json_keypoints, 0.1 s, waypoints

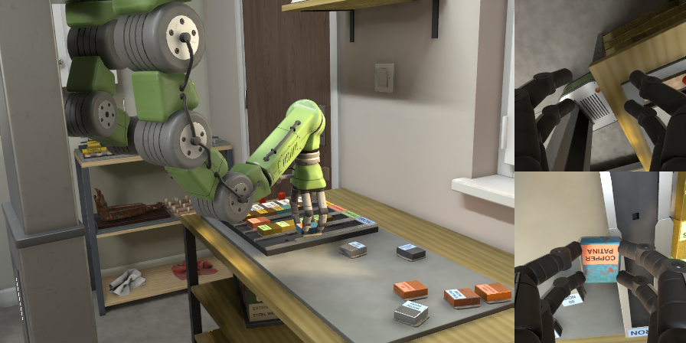R 467 -55 79, 0 0 -100, 24 97 0, 34, tips 19 -25 146, 18 25 146, -18 26 146, -18 -25 146. L 358 445 132, 0 0 -100, 84 -54 0, 58, tips 18 38 147, 18 -37 147, -18 -37 147, -18 36 147. Base. Camera -228 -1062 498, 47 85 -23, 87 -49 -4
{"right": {"points": [467.2, -54.7, 199.5, 460.9, -81.5, 79.6, 474.0, -28.8, 79.4], "thumb": [18.5, -25.0, 146.3], "index": [18.4, 25.4, 146.3], "middle": [-18.4, 25.5, 145.9], "ring": [-18.4, -25.0, 146.1]}, "left": {"points": [358.3, 444.3, 252.2, 391.2, 423.4, 132.1, 325.2, 465.6, 132.2], "thumb": [18.4, 37.6, 147.0], "index": [18.4, -36.7, 146.6], "middle": [-18.4, -36.7, 146.6], "ring": [-18.4, 36.4, 146.7]}, "base": [0.0, 0.0, 0.000]}

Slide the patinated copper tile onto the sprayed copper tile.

{"right": {"points": [433.6, 0.9, 200.0, 429.8, -18.3, 79.9, 437.7, 21.2, 80.1], "thumb": [18.5, -8.2, 140.5], "index": [18.4, 1.0, 137.4], "middle": [-18.4, 3.3, 138.0], "ring": [-18.4, -0.8, 137.4]}, "left": {"points": [358.4, 444.0, 252.5, 391.2, 422.4, 132.4, 325.4, 465.2, 132.5], "thumb": [18.4, 37.5, 147.0], "index": [18.4, -36.5, 146.9], "middle": [-18.4, -36.5, 146.9], "ring": [-18.4, 36.6, 146.9]}, "base": [-0.7, -0.4, 0.000]}
